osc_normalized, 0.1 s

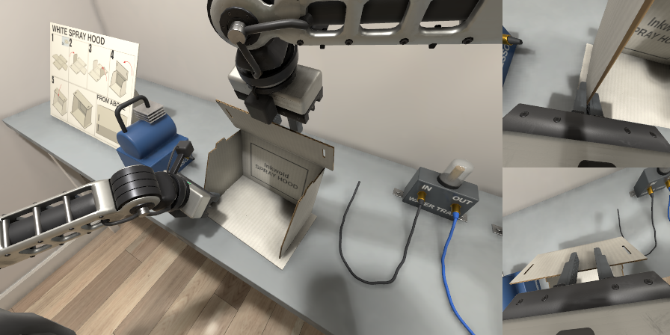R 444 69 231, 45 -15 -88, -33 -94 0, 30. L 412 215 24, 63 -22 -74, -33 -94 0, 2. Base. Head 18 45. Camera 117 25 450, 68 22 -70, 31 -95 0

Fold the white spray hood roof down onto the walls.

[-0.047, 0.012, -0.066, 0.012, 0.035, 0.000, 0.46, 0.000, 0.000, 0.000, 0.000, 0.000, 0.000, 1.00, 0.000, 0.000, 0.000, 0.000, 0.000]
